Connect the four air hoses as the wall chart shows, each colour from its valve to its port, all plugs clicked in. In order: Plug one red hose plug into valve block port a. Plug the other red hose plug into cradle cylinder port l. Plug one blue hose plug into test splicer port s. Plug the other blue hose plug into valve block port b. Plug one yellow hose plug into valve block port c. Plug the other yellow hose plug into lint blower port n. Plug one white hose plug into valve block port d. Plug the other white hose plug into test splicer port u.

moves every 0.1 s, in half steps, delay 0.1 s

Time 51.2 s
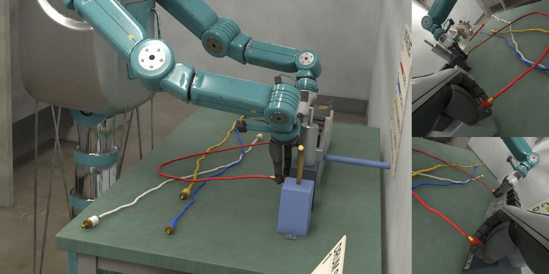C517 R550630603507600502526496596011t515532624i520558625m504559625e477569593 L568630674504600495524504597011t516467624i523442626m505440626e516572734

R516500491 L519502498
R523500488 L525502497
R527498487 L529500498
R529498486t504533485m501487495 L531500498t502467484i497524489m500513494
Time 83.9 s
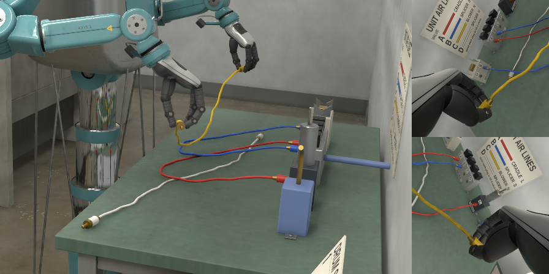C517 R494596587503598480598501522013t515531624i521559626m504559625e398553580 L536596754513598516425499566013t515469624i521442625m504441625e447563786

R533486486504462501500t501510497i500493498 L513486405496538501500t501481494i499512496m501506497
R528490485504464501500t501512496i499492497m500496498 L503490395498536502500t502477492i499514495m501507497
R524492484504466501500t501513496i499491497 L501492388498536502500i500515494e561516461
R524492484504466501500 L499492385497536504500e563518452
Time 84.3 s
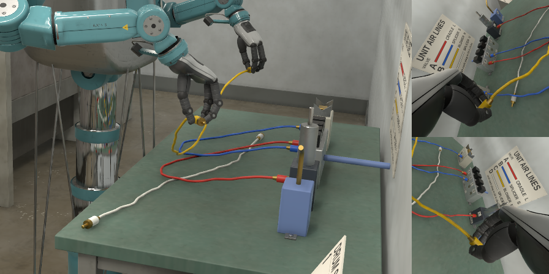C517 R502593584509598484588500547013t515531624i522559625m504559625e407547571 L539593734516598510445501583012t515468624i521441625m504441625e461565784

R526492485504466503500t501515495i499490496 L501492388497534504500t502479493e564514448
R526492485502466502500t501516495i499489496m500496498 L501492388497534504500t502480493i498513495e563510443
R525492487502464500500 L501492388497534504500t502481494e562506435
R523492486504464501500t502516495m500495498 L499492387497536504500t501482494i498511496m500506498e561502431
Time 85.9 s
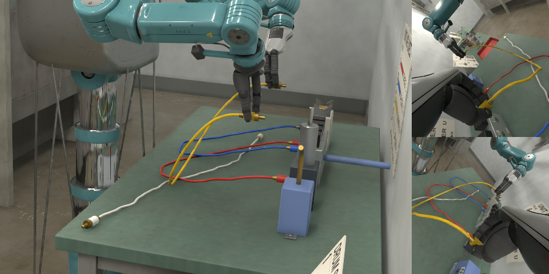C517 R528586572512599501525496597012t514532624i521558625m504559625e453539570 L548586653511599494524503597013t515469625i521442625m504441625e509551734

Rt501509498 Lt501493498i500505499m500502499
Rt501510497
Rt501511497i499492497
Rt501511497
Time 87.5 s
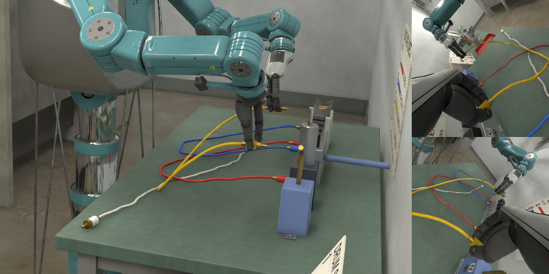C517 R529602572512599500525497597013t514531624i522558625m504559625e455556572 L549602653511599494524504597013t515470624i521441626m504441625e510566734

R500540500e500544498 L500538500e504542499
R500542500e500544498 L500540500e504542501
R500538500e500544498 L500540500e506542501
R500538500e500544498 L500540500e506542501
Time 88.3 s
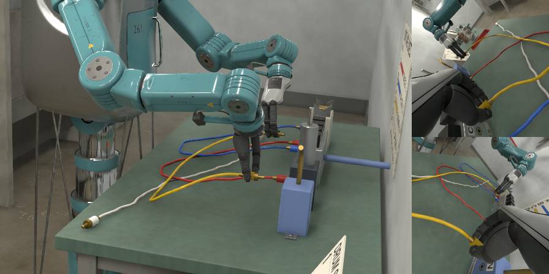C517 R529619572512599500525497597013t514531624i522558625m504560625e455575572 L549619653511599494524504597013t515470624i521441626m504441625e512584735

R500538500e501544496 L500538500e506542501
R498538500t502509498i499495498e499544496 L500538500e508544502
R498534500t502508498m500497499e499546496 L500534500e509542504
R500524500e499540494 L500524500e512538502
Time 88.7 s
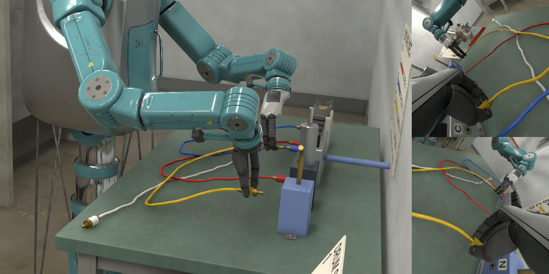C517 R529627572512599500525497597013t514531625i521558625m504559625e455585571 L549628653511599494524504597013t515470624i521441626m504441625e513594736

R500512500m500498499e501524496 L500510500e508522502
hold
hold
R500502502
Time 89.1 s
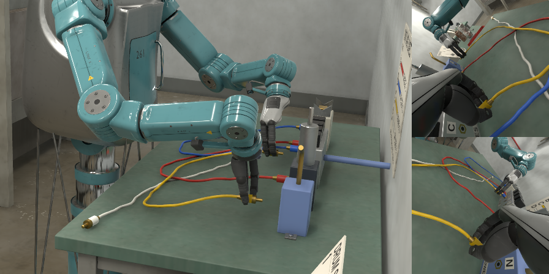C517 R529630572512599500525497597013t514531625i521558625m504559625e455590570 L549630653511599494524504597013t515470624i521441626m504441625e515599736

hold
hold
R513500497 L513500497
R527500495500502500500 L528498493502502502500
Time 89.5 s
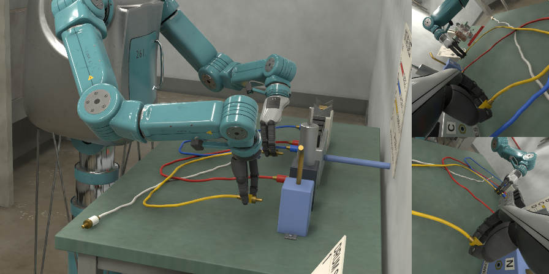C517 R529630572512599500525497597013t514531625i521558625m504560625e455590570 L549631653511599494524504597013t515470624i521441626m504441625e514599736

R534500495500504500500 L535498491501502504500
R530498494 L530498492t501492498i500506498
R524498495 L524498493t501490497
R519498498498502498500 L520498494502500502500t501489497i499507497m500503499
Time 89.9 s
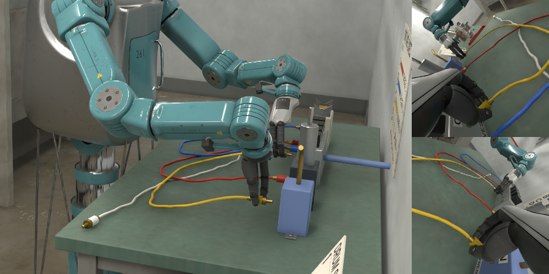C517 R535630571512599500526497596013t515531625i521558625m504560625e461588572 L555630651509599494525504597013t515470624i521442626m504441625e517595732

R513500498 L513500497t501492498i499505498m500502499
L504500499500500500500i499506498
Lt501491498
Lt501490497i500507497m500503499
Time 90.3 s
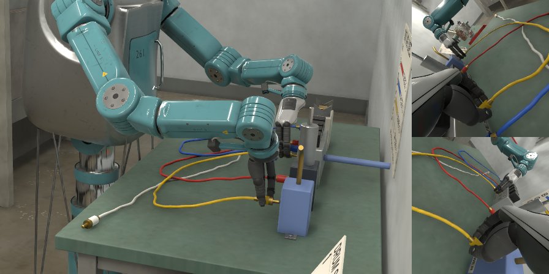C517 R538630570513599499527497596013t515531625i521558625m504559625e464587572 L558630650508600495525503597013t515469624i521441625m504441625e519593730

hold
R502500498502500502500 L502500500500498498500
R504498499 L506500499t502489497
R509498498 L511500498t502487497i499508498m500504499
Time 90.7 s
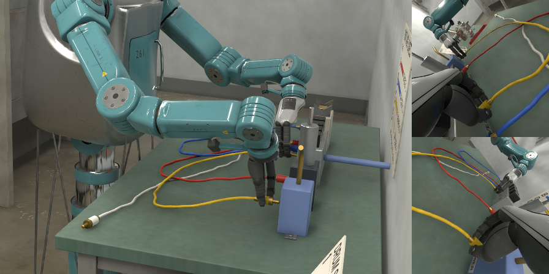C517 R538630570513599500527497596013t515531625i521558625m504559625e464587573 L558630650509599495524503597013t515470624i521442625m504441625e519593730

R511500498 L513500497t502486496i499509497
R509500498 Lm500504498
Lt502488496
R502500500 Lt501489497i500508497
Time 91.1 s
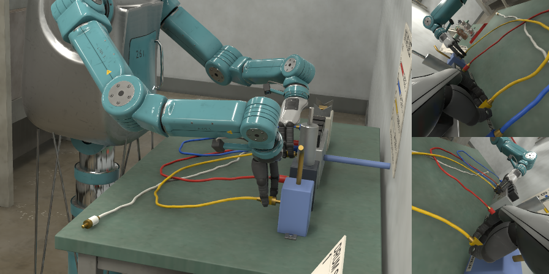C517 R539630570512599500527497596013t515531625i521558625m504560625e467585573 L560630650509599495524503597013t515469624i521442625m504441626e519592729

Lm500503499
Rt502512497i500493498m500496499 Lt501486496i499509497m500504499
R504500499t502519493i499488495m500494497 L504502501t502478492i499514494m500507497
R507502495t503525491i499484494m500492497 L508502500t503475491i499516493m500508497
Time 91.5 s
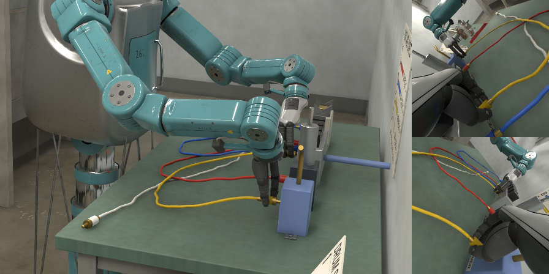C517 R539630570512599500527497596013t515531625i521559625m504559625e467585573 L560630650509599495524503597013t515469624i522442625m504441625e519592729

R511502494t503526490i499483493m500491496 L512500500t503474490i499517492m501509496
R516500493t503528488i499481491m500490495 L516500499t503471488i498519491m501510496
R518498491t503531486i498479490m501489495 L518500500t503468486i497521490m501511495
R516500491t503533485i498478490 L520500500t503466485i497522490
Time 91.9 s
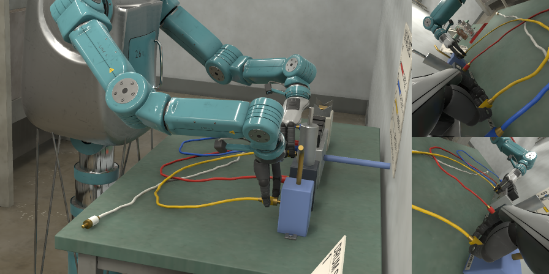C517 R541630569512599500527497596012t516532624i522558625m504559625e469584574 L561630650509599495525503597012t516469624i523443625m504441625e520591728

hold
Ri496479490m500487494 Li498523489m500512494
Rt503531486i502476489 L516502501
hold
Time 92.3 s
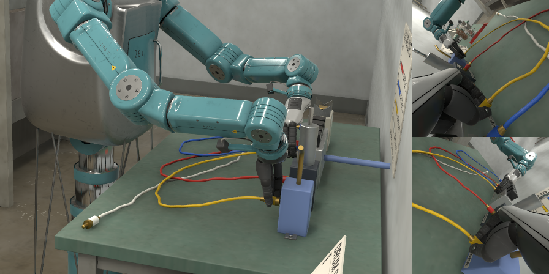C517 R541630569512599500526497596011t516533624i518559625m504560625e471583574 L562630650509599494525503597011t516467624i519441625m504441625e520590727

L512502500
hold
hold
R516500491t501531486 L517502497
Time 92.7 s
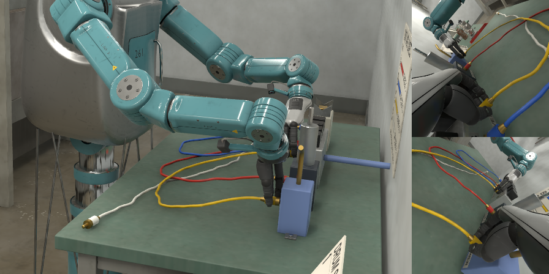C517 R542630569512599500526497596011t517533624i519559625m504560625e471582574 L562630650509599494525503597011t517467624i524442625m504441625e520589727

R520500490 L521504496
R525500487t503532484i500477489m501488494 L526504495
R527500487 L529502496
R523500488 Lt500467484i496522490
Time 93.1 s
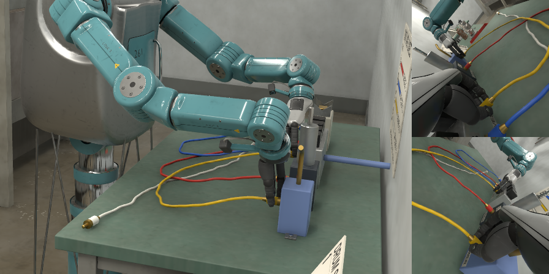C517 R543630568511599501526496596011t517533624i520559625m504560625e473581575 L563630649508600495525503597011t519467624i524442625m504442625e521588726

hold
L522502500498498498500
L523502499
hold
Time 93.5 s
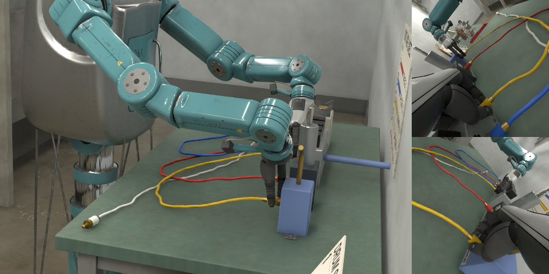C517 R543630568511599501526496597011t519534623i524559626m506561625e475579576 L563630649508600494526503597011t519467624i517441625m504441625e521588725

hold
hold
hold
R509502496t500518493i497487495m499493497 L510502500t500481493i502513495m500507497
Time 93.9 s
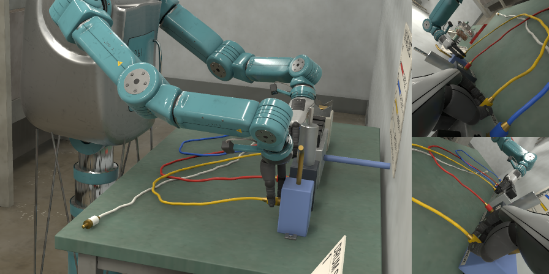C517 R543630568511599501526496597011t519534623i524559626m506561625e475579576 L563630649508599494526504596011t519467624i517441625m504441625e521588725

R500502500t500502500i500499500m500499500 L498502500t500498500i500501500m500501500
R498500502t500499500i500501500m500501500 L496500501t500501500i500499500m500499500
R498496502t500499500i501502500m500502500 L496496501t501501500i499498500m500498500
R494488501t500499500i501502500m500503500 L493488503t501501499i499498499m500498499
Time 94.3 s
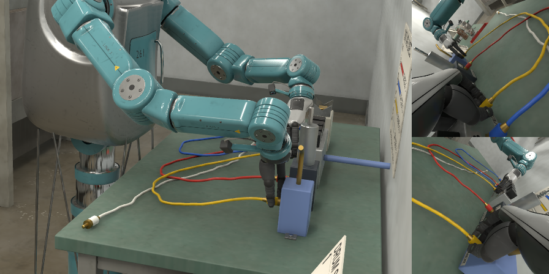C517 R543630568512599500527497596015t519531624i524561626m506561625e472582574 L563630650509599494525503597015t518469624i517439626m504440625e520590727

R487478503t501499500i500503500m500503500 L487478503t501502500i499498500m500498500
R485474505t499495500i499507500m500506500 L483474503t499505500i501494500m500494500
R485476503t498495500i498506500m499504500 L485476503t498505500
R491486502t497496500 L493486503t497503500i503495500m500495500
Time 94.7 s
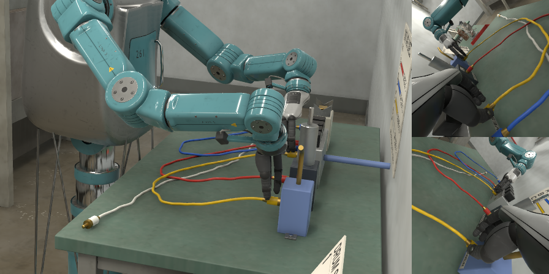C517 R541625569512599500527497596022t519529624i523566626m505566625e468583573 L560625650509599494524504597021t518472624i517436625m504436625e520590729

Ri498501499 L498496502
Rt498499500 Li503499500
R500500498i499500500
L500498500
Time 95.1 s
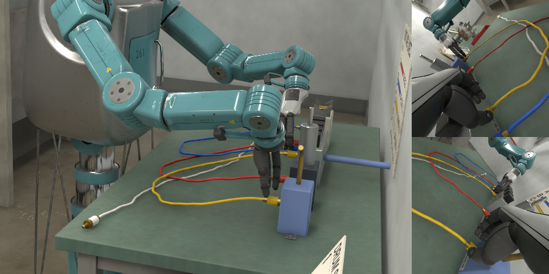C517 R540624569512599500527497596027t516526624i521568625m505567625e467584572 L560624650509599494524503597027t516474624i520432625m504432625e520590730

R500492500e500492500 L500492500e500492500
R500480500e502480502 L500480498e498480498
R500466500e503466507 L500468500e495464497
R498456500e502456509 L498456500e493454496
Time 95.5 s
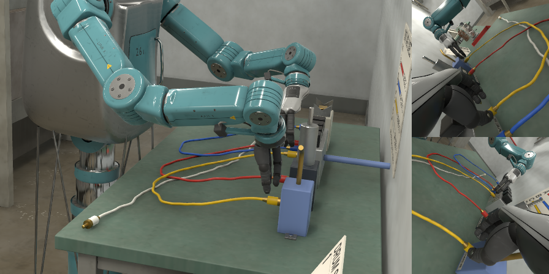C517 R540621569512599500527497596027t515526624i521568626m505567625e467582572 L560621650509599494524504597027t516474624i521432625m504432625e520588730

R498448502e503450507 L500448500e495450495
R500450502e503452507 L500450500e495452495
R502456500e503454507 L500456500e495454497
R500460500e503454507 L500460500e495456497
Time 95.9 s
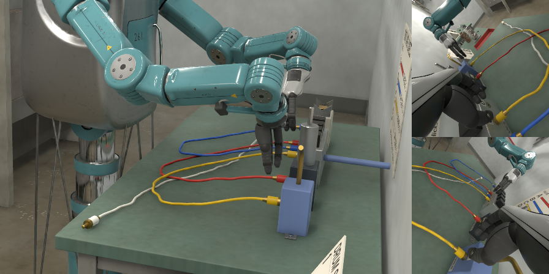C517 R540610569512599500527497596027t515526624i521568626m505567625e468572574 L559611650509599494524504597027t516474624i521432625m504432625e519578728

R500460500e503454507 L500458500e495454497
R500458500e503454507 L500458500e495454497
R500460500e503454507 L500462500e495456497
R500462500e501454504 L500462500e495456497
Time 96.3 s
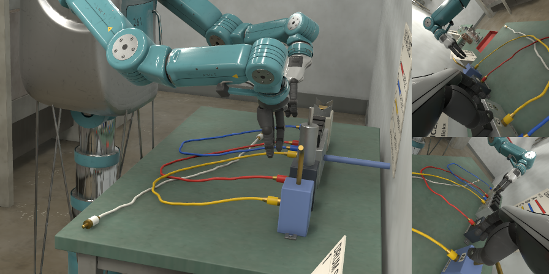C517 R540602569512599500527497596027t515526624i521568626m505567625e468562575 L559602650509599494524504597027t516474624i521432625m504432625e518568728

R500462500e501454504 L500460500e495456497
R500458500e503454505 L500458500e495456497
R500458500e503454507 L500460500e495456497
R500458500e503454507 L500460500e495456495
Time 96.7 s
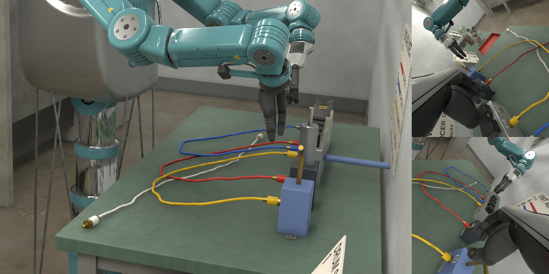C517 R540593569512599500527497596027t515526624i521568626m505567625e469552576 L559593650509599494524504597027t516474624i521432625m504432625e517559727

R500460500e503454507 L500458500e495456495
R500464500e505454507 L500462500e495456495
R500474500e505458507 L500474500e493460494
R500486500e503476505 L500488500
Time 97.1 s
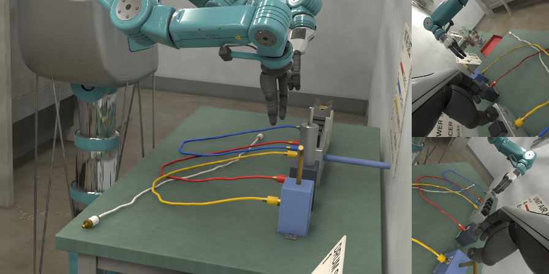C517 R540585569512599500527497596027t515526624i521568626m505567625e469542578 L560585650509599494525504597027t516474624i521432625m504432625e516549726

hold
hold
hold
hold
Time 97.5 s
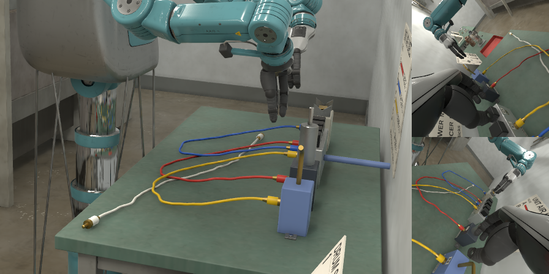C517 R540584569512599500527497596027t515526624i521568626m505567625e470539578 L560584650509599494524504597027t516474624i521432625m504432625e515547726

R496498501 L498498502500498500500
R477500503500508500500 L478500508500492500500
R452506506500516500500 L457504520500486500500
R424514501500524500500 L444514544500482500500e471556572
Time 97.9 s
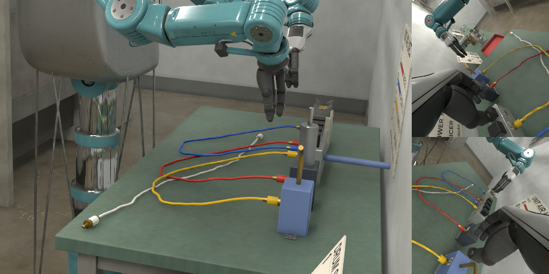C517 R537584570512599499531497595027t515526624i521568626m505567625e467542578 L557584652509599494521503598027t516474624i521432625m504432625e514549727

R413522495500528500500 L446522563500478500500e471550592
R431522490500532500500 L463524560500474500500
R459518490500536500500 L483520545500470500500
R472518486502538500500 L496518538500468500500
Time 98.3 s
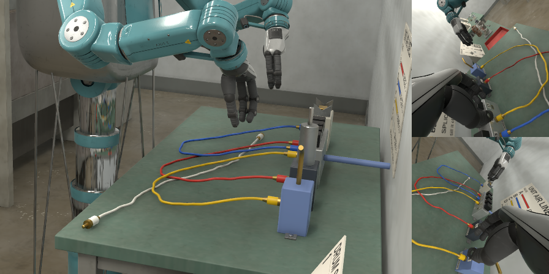C517 R521588568512599496551497586027t515526624i521568626m505567625e445555575 L547589663511599496503503600027t516474624i521432625m504432625e508559744

R473522482502538500500 L501520543500468502500
R468526477500540500500 L503526554500468500500
R465530472498540500500 L505530564502468500500
R463532470500538500500 L506532569502468500500
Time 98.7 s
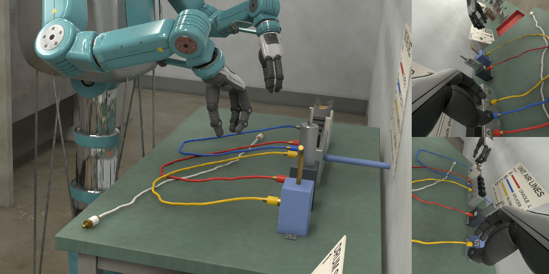C517 R515593564510599493574497568027t515526624i521568626m505567625e433560576 L548594673512599499479504598027t516474624i521432625m504432625e501565753

R465534470500538500500 L508534569500468500500
R466534468500540500500e456522526 L508534569500468500500
R464534468500540500500 L508534569500468500500
R463534470498538500500 L508534571500468498500
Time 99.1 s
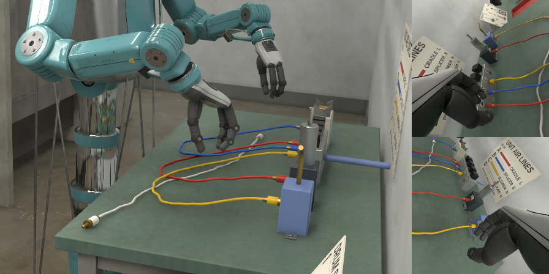C517 R507600557508599491590497544027t515526624i521568626m505567625e422564580 L549601688511599502457503590027t516474624i521432625m504432625e493568763

R463534470498538500500 L508534571502468498500
R463534470500538500500 L508534569502468500500
R463534470500540500500 L509534567500468500500
R465532472500540500500 L506532560500468498500
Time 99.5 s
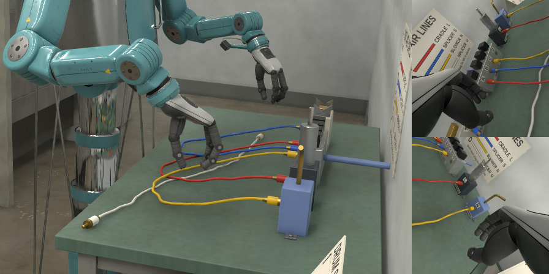C517 R499608551505599489599497517027t515526624i521568626m505567625e414568586 L551608703511599505437503577027t516474624i521432625m504432625e484570772

R464530478498538500500 L505530556502468498500
R463528482498538500500 L505528546502466500500
R460528488500538502500 L504528540500468500500
R442536492500534502500e471518551 L504536542500474500500
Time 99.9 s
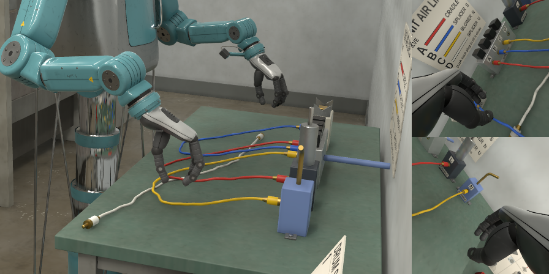C517 R491614546502599488599496488027t515526624i521568626m505567625e409571593 L552614714509599507420503560027t516474624i521432625m504432625e476572774

R419544496500528500500e456512556 L505544544500478500500
R403548505498524500500e442506562 L503548533502480498500
R399546514498522500500e440500565 L500546518502482498500
R402542521500520500500e443496568 L501542506500482500500
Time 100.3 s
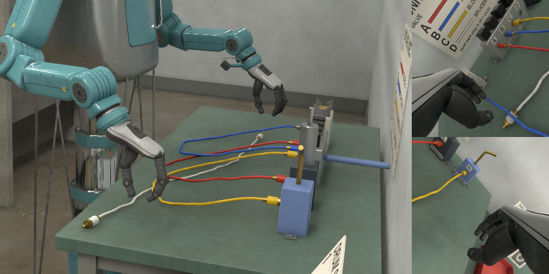C517 R474623546500599487595496468027t515526624i521568626m505568625e400574605 L553623722509599509411503546027t516474624i521432625m504432625e471574774

R408538522500518500500e442486555 L502538502500484500500
R425530517500516502500e445478532 L500530498500486498500
R447522512500512502500e454478513 L498522498500490498500
R472512507500506500500e474486505
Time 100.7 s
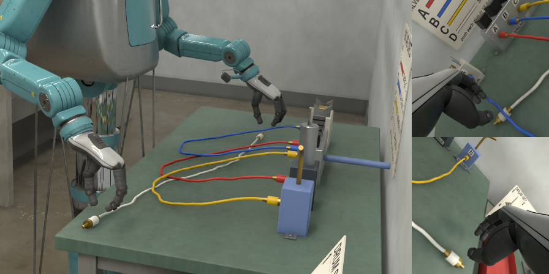C517 R456630550498599487590497456027t515526624i521568626m505568625e388571616 L553631723508599510407504536027t516474624i521432625m504432625e467576768

Re491494502 L500504500
hold
hold
R496514511500498500500 L496512511
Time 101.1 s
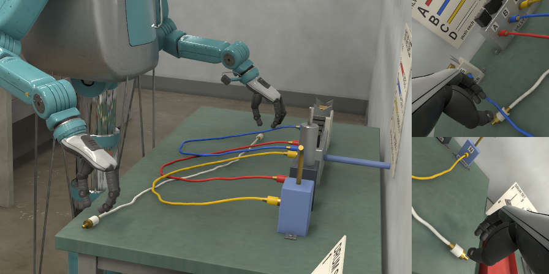C517 R454631551498599487589496455027t515526624i521568626m505568625e385569617 L553632723508599510406504535027t516474624i521432625m504432625e467577767

R490526520502496500500 L489524522502502502500
R489526524502496500500 L487532524
R492520519500496502500 L490534518
R496512509 L493534503
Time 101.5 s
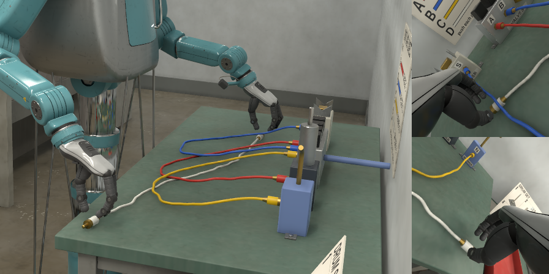C517 R452636555498599488590497457027t515526624i521568626m505568625e383569618 L551637726507599511407503536027t516474624i521432625m504432625e465576769

R498506502500498500500 L492528488
R498508500 L491516476
R500512500 L489506473
R500522500 L493504482
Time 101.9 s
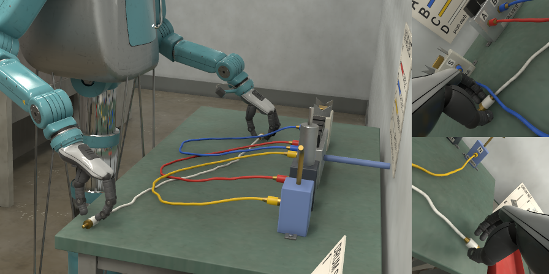C517 R451638555498599488591497458027t515526624i521568626m505568625e383568619 L549641724507599511407503536027t516474624i521432625m504432625e464577767

R500530500 L497506493
R500522500
hold
hold
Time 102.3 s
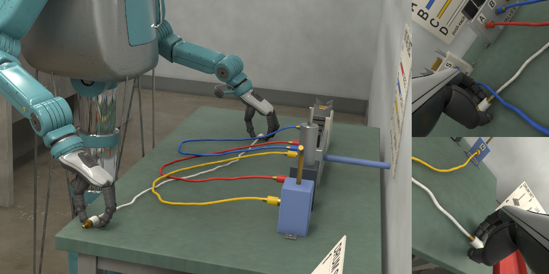C517 R451641555498599488591497458027t515526624i521568626m505568625e384569618 L549642722507599510407503536027t515474624i521432625m504432625e464578765

Rt500501501i500496500m500498500 L500504500t500499500i500502500m500502500
R500504502t500507501i500494500m500495500 L500502500t500496500i500504500m500505500
Rt500509500 Li500504500
R500506500t500506500i500494500m500495500 Li500504500m500505500
Rt501505499i500498499m500498500 Lt500496500i500504500m500505500
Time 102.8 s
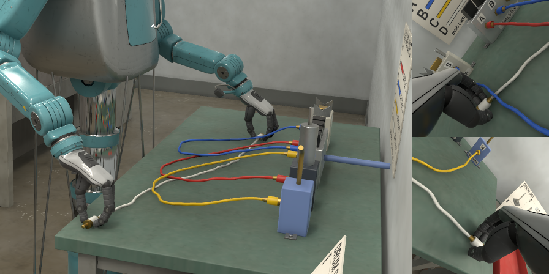C517 R451641556497599488591497458018t514529625i521563626m505563625e384569618 L549642722507599511407503536021t515472624i521436625m504436625e464578765

Rt502514496i500490497m500496499 Li500504500
Rt503525491i499485494m500493497 Lt500496500i500504500
Rt504529488i499482493m500491496 Lt501499500i500501500m500501500
Rt504527489 Lt502485496i500509497m500506498
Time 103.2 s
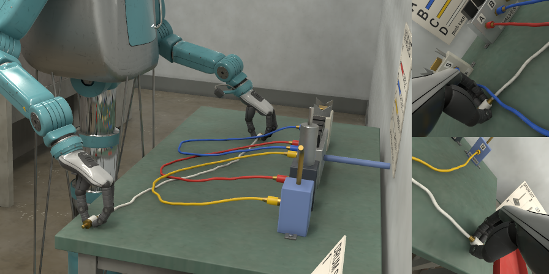C517 R451642556497599488591497458012t514533624i521559625m504561625e384569618 L549642722507599511407503536016t515470624i521440625m504440625e464578765

Rt504526490 Lt503472490i499517493m500510496
Rt504525491i499484494 Lt504469487i499519492m500511495
Rt504523491i499485494m500493497 Lt503472489i499517493
Rt504522492i499487495 Lt503475490i500516494m501509496
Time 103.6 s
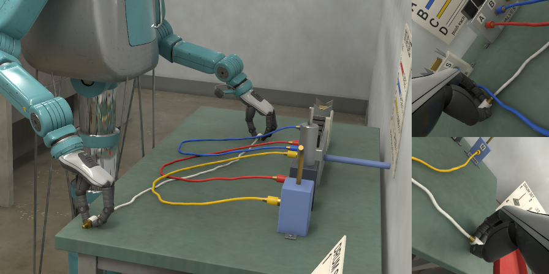C517 R451642555498599488591497458012t514533624i521559625m504561625e384569618 L549642722507599511407503536011t515467624i520441625m503441625e464578765

Rt503519494i499488496m500494498 Lt503478492i500514495
R502492502501500506500t503518494i499489496m500495498 L493490507500502500500t502480493i500513495m501508497
R503476507501500515500t503517494e496498497 L483474515502502498500t502482494i500512496
R505456513499500524500t503513496i500491497m500496498e497498495 L468454526505504497500t501484495i500511497m500507498
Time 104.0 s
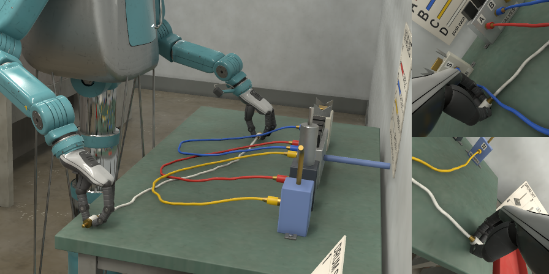C517 R452640556494599488591500458012t514533624i521560625m504561625e384569619 L547640723507599511407503537012t515468624i520441625m504441625e463578766

R504442519499500533500t502511497i500492497m500497498e507504495 L454442535507506497500t501486496i500510497
R503438523501500537500t502512496i500491497m500496498e518510493 L441438547509506498500t501487496i500509497m500506498
R505440527503500537500t502515495i499490496 L434440554509506498500t501489497i500507497m501505498
R502448529502496529500t502518494i499488496m500495498 L425448556509500506500t501490497i500506498
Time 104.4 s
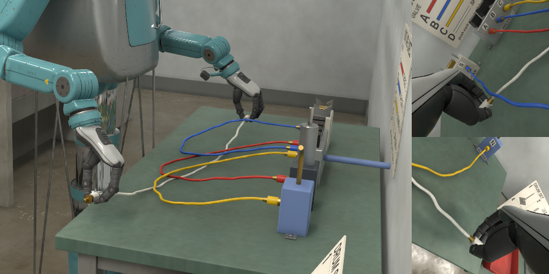C517 R451629560472595488588521458013t515533624i521560625m504561624e386570617 L537628731510598515409503540012t515469624i521441625m504441626e455574776

R498458530503488517500t502520493i499487495m501494498 L420458559512492519500t500491498i499505498m501504498
R496472532504486509500t502521493i499486495 L418472563513488527500i499506498
R497480534505486505500 L415482564513486527500t500490497
R505484534504484503500t502519493 L419486565515486528500t500489497
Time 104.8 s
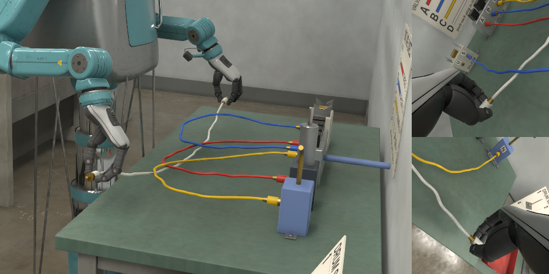C517 R451621567462592487588532465012t515533624i521560625m505561625e386570615 L519620744496597523407488535013t516469625i521441625m505442625e445567788

R514486533504482503500t501512496i500490496m500496498 L426486562514486529500
R531486529505480497500i500491497 L453486548510494522500t500488497i500507498
R548484524504476491500t501511497 L486486528502506509500
R564484517504472482500t501513496 L521486506495518495500
